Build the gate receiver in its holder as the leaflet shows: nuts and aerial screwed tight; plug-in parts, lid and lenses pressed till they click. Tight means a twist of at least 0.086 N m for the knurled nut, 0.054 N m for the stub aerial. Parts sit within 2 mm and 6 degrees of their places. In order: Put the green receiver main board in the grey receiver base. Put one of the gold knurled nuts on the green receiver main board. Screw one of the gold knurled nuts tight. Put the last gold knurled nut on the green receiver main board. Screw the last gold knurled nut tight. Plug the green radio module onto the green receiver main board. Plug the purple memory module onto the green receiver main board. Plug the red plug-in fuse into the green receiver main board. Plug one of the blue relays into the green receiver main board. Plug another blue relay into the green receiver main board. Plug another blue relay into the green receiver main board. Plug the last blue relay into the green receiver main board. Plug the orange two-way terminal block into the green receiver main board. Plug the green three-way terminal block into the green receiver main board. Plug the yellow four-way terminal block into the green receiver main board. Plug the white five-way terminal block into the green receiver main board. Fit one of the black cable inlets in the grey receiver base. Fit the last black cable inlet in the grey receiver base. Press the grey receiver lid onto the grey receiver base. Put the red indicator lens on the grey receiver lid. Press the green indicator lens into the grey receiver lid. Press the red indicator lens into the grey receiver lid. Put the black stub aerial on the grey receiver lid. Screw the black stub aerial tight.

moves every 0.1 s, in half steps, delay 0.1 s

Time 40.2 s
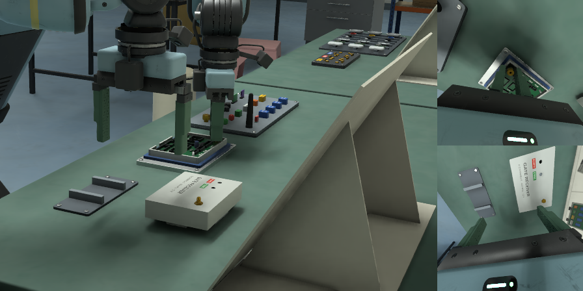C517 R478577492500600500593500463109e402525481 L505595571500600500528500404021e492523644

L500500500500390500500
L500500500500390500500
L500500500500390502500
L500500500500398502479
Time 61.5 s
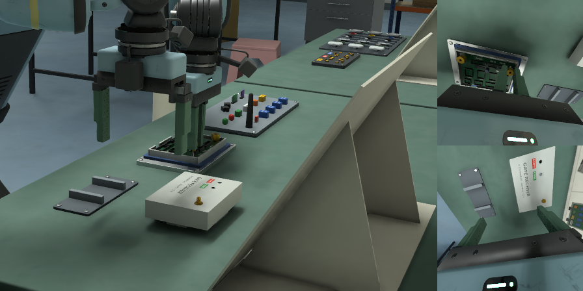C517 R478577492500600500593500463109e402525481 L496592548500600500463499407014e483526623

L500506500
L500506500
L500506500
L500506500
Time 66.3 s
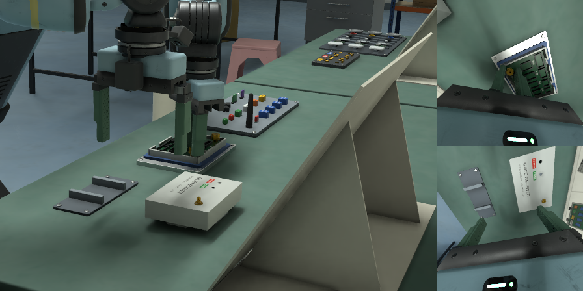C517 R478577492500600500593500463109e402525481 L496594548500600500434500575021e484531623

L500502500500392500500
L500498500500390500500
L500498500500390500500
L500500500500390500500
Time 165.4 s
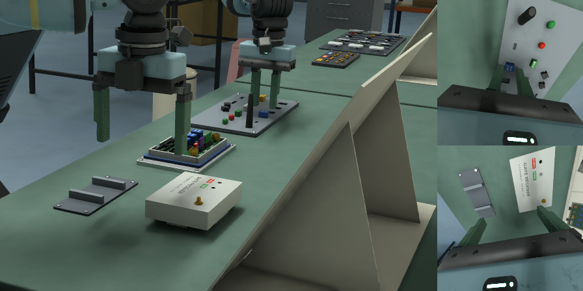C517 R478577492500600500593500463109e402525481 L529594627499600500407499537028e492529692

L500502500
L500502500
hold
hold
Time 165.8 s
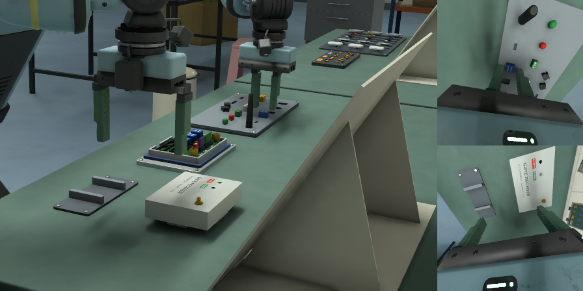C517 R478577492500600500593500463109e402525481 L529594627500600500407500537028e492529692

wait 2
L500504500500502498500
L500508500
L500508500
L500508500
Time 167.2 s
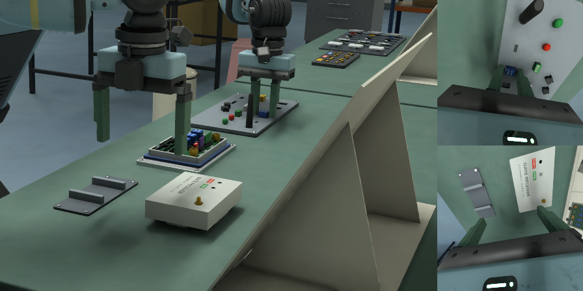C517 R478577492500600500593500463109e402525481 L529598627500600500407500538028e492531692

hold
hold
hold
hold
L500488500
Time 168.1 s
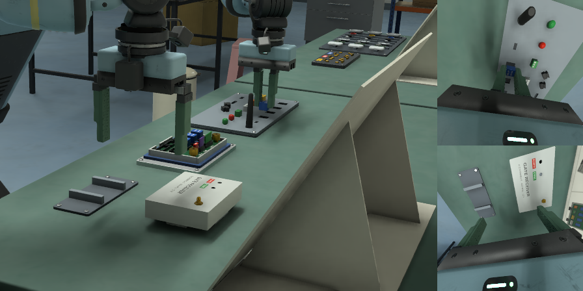C517 R478577492500600500593500463109e402525481 L529590626500600500407501538018e491528693

L476428457
L463434432e506458453
L451446411
L443462398
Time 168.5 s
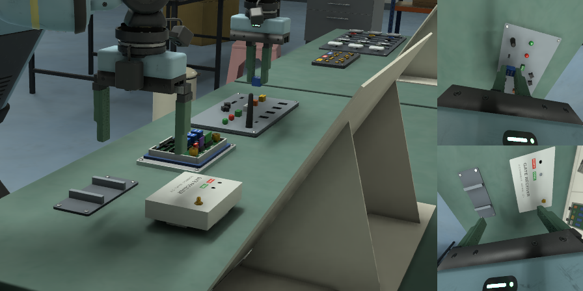C517 R478577492500600500593500463109e402525481 L521575612501600500407501538018e493520683

L440476393
L440490389
L438500389e500492403
L438508389e494494400
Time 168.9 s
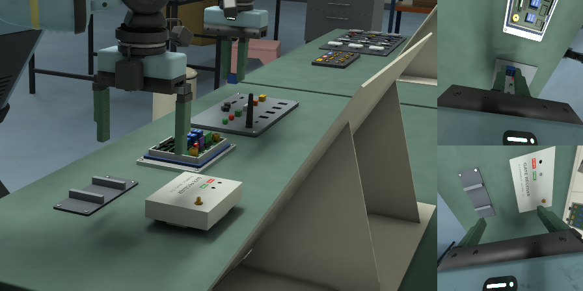C517 R478577492500600500593500463109e402525481 L508573588501600501407500538018e494517663

L438514391e487498399
L440524393498500502500
L443530398
L451536413
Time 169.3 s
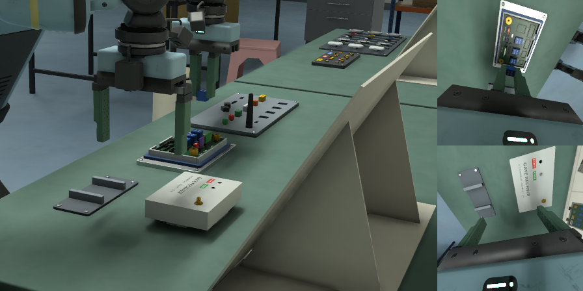C517 R478577492500600500593500463109e402525481 L495577565500600501407499537018e490519640

L461538430
L474540453
L484538472
L492532487
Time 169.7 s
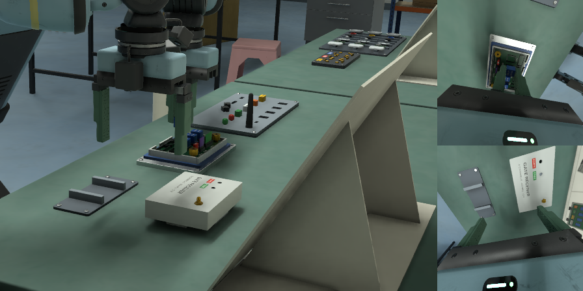C517 R478577492500600500593500463109e402525481 L489586553500600500407500537018e486524629

L498524496
L500516500
L500510500
L500506500
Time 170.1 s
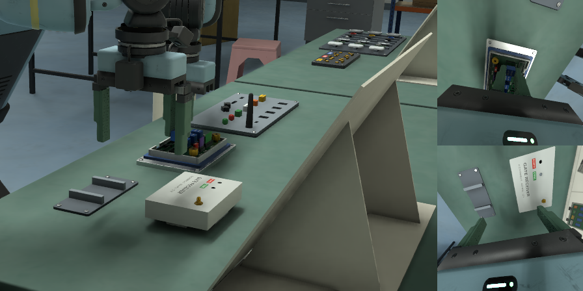C517 R478577492500600500593500463109e402525481 L489590553500600500407500537018e486526628

hold
L500502502
hold
hold
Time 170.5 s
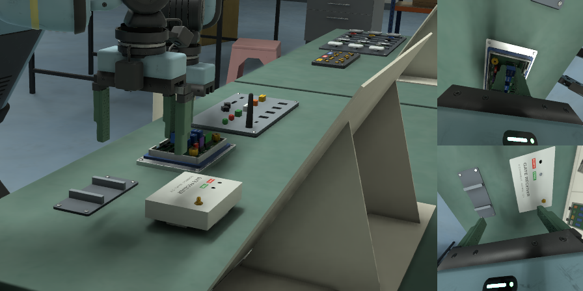C517 R478577492500600500593500463109e402525481 L489590553500600500407500537018e487526629

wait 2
L502504500
L502508498
L500510498
L500510500
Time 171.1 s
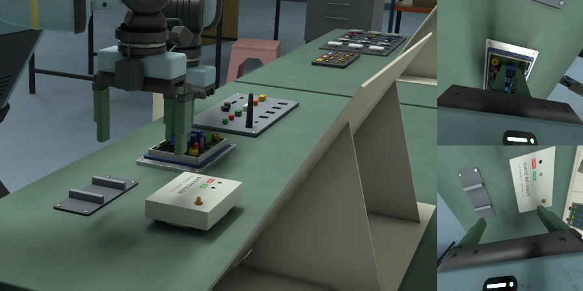C517 R478577492500600500593500463109e402525481 L489592553500600500407500537018e486527628

L500510500
L500508500
L500506500
L500506500
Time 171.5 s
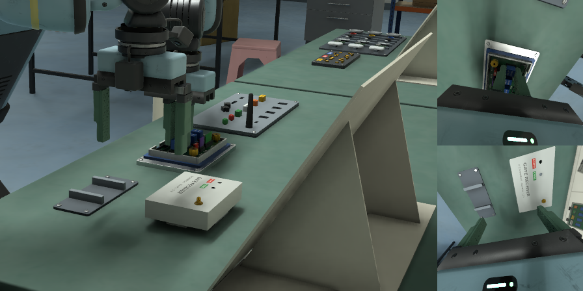C517 R478577492500600500593500463109e402525481 L489594553500600500407500537018e487528628

L500508500
L500508500
hold
hold
L500512500
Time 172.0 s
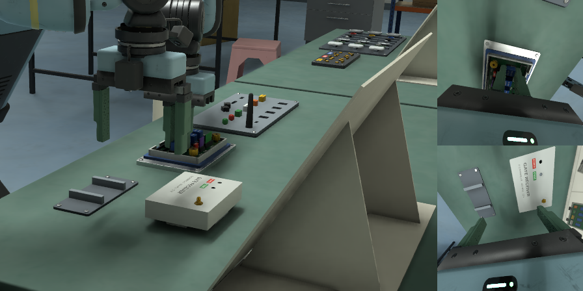C517 R478577492500600500593500463109e402525481 L489594553500600500407500537018e487529628

L500520500
L500524500
hold
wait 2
L500510500
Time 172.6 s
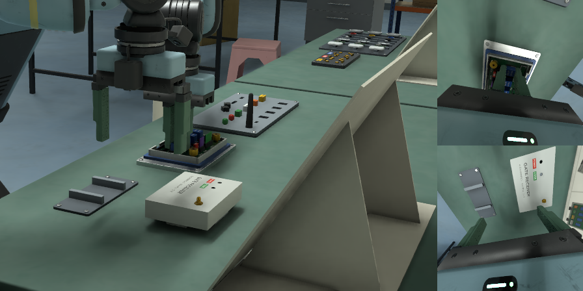C517 R478577493500600500593500463109e402525481 L489595553501600500407501537018e487529628

L500500500
L500496500
L500492500
hold
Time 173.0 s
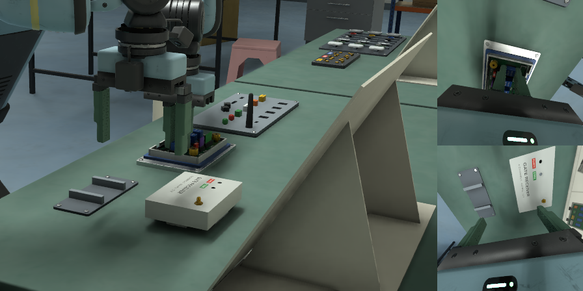C517 R478577492500600500593500463109e402525481 L489594553500600500407500537018e487529628

hold
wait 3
L500502500
L500506500500500498510
L500506500500500500505
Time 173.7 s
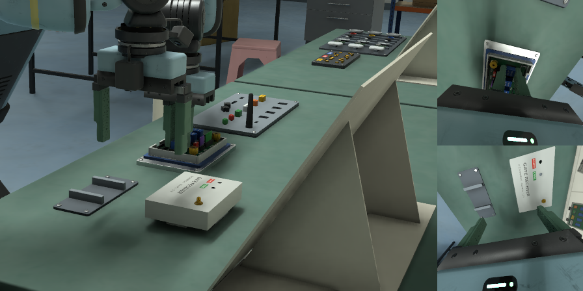C517 R478577492500600500593500463109e402525481 L489595553500600500407500537020e487529628

hold
hold
hold
hold
L500490500
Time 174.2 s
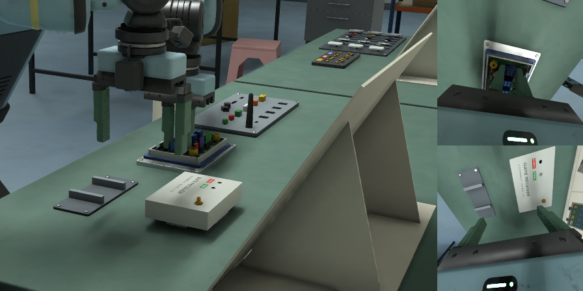C517 R478577492500600500593500463109e402525481 L489595553500600500407500537023e487529628

L500478500
L500466502
L501460508500500500497e501470508
L505460524
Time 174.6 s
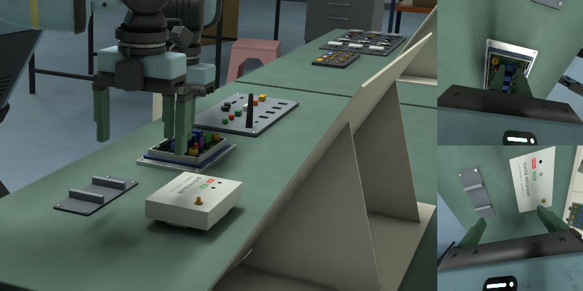C517 R478577492500600500593500463109e402525481 L489588553500600500407500537019e487525629

L509464543
L516470566
L525478584502500500500
L532482599
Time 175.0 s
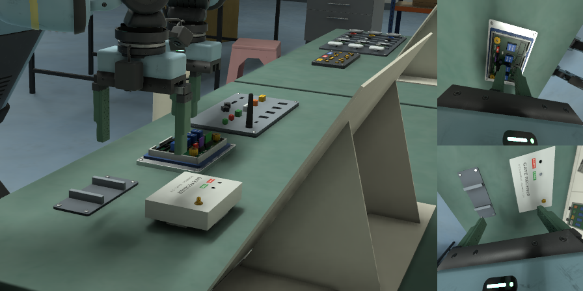C517 R478577492500600500593500463109e402525481 L492581567500600500407500537020e491520643

L536486608
L540492614500500500500e514494609
L542496614e505496608
L544498613e498500609
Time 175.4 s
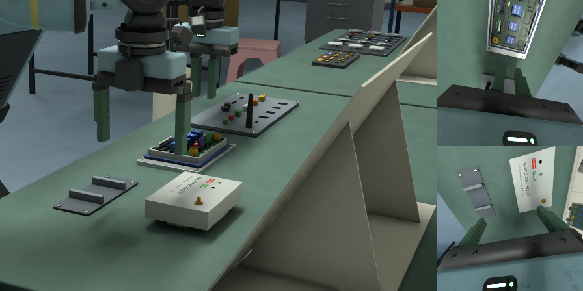C517 R478577492500600500593500463109e402525481 L501579591501600500407501537020e494519667

L546500611
L548502611
L548506611
L548510611e476512586
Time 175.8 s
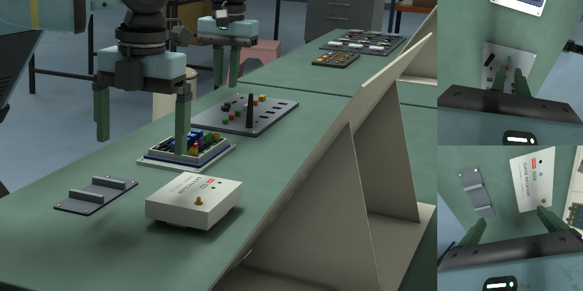C517 R478577492500600500593500463109e402525481 L511580616500600499407500537020e491521690

L548512611502500500500
L548514607
L543520601
L537524588
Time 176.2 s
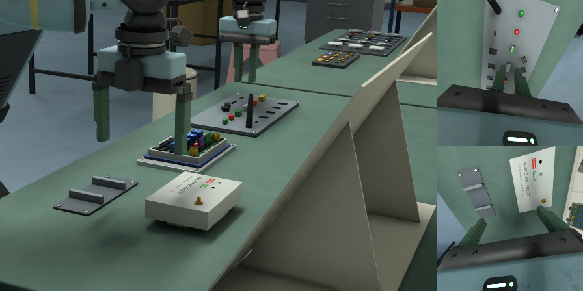C517 R478577492500600500593500463109e402525481 L520583639500600500407500538020e485526707

L531528571
L522532548
L512536529e492508513
L505532511
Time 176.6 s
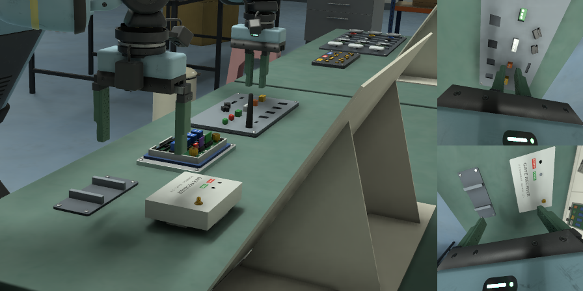C517 R478577492500600500593500463109e402525481 L525590651500600500407500538020e481529713

L502524504
L500516500
L500510500
hold
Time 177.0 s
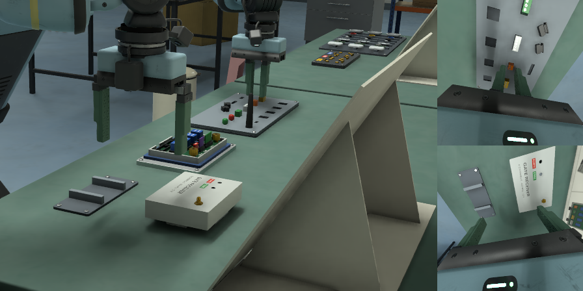C517 R478577492500600500593500463109e402525481 L526594651500600500407500537020e482530713

L500502500
hold
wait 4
L498506498
L498510498
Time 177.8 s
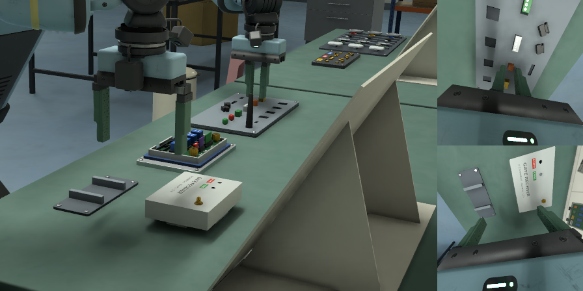C517 R478577492500600500593500463109e402525481 L525595651500600500407500537020e482530713

L500508498
L500506498
L498508500
L498510500
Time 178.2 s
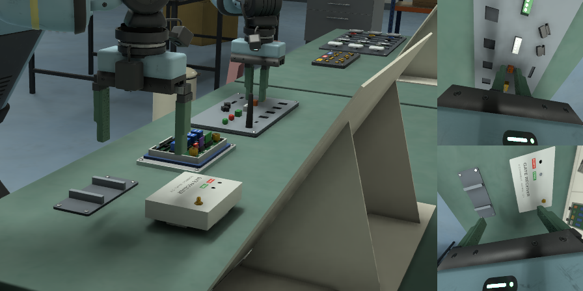C517 R478577492500600500593500463109e402525481 L525597651500600500407500538020e482531713

L500510500
L500508500
hold
L500502500
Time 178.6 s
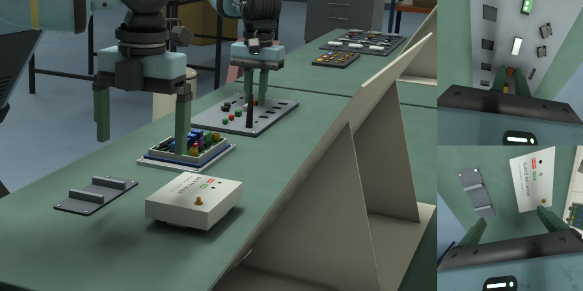C517 R478577492500600500593500463109e402525481 L525598651500600500407500537020e482531713

L502502500502500498480
L502500500
L500498500500500500500
hold
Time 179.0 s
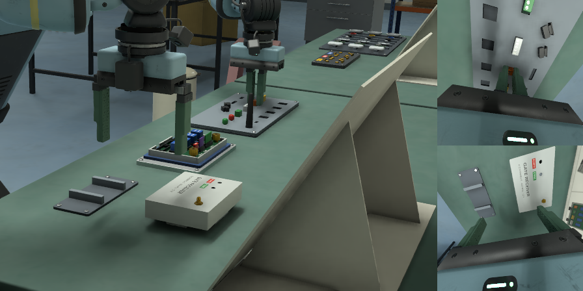C517 R478577492500600500593500463109e402525481 L525598651501600501407500537010e482531713

L500500500
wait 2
L500490500
L500478498
L498468496
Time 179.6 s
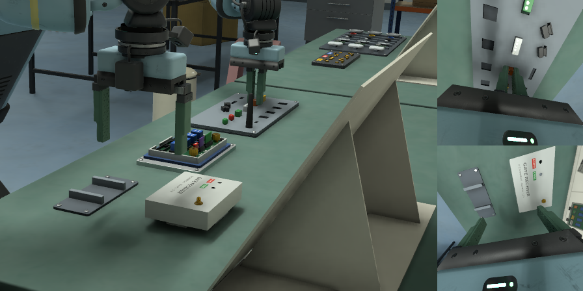C517 R478577492500600500593500463109e402525481 L525597651501600500407500537010e482531713

L495464489
L486460471
L478462452e513476474
L467464432
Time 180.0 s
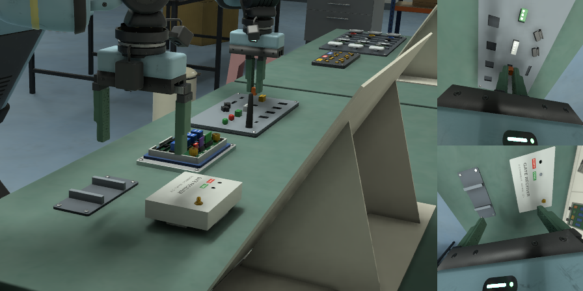C517 R478577492500600500593500463109e402525481 L523589646501600500407501537010e483527710

L461466414
L453472399
L450478389498500502500e531478422
L447484386e528478416
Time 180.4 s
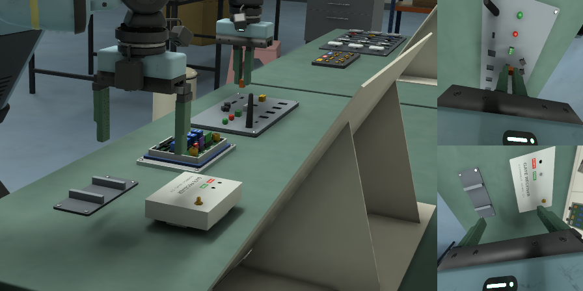C517 R478577492500600500593500463109e402525481 L514582627501600501407500537010e490523696

L447490386e525482406
L445496386e520484399
L446498388e513488398
L448502392e507494398
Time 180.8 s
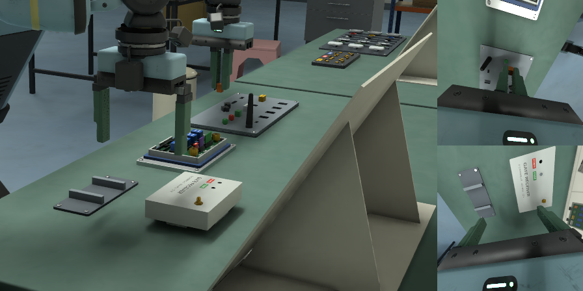C517 R478577492500600500593500463109e402525481 L503580602500600501407500537010e494519674

L453508399e502500403
L459512412e497504414
L467518430e495510430
L478524454e496512454
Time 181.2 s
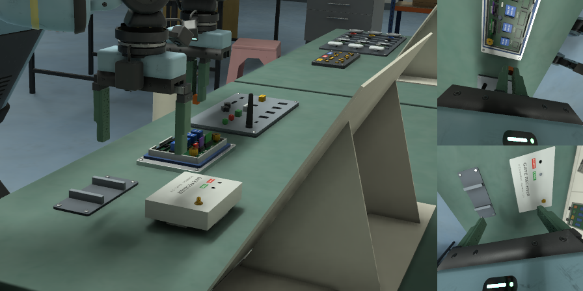C517 R478577492500600500593500463109e402525481 L493582581500600501407500537010e494520655

L487530473498500500500e499514472
L495530489
L500524498
L500516502
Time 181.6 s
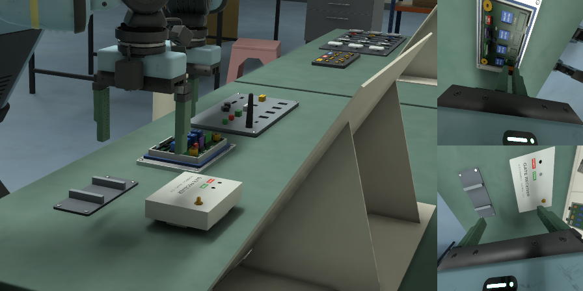C517 R478577492500600500593500463109e402525481 L491588576500600500407500537010e494523651

L500510500
L500506500
L500504500
hold
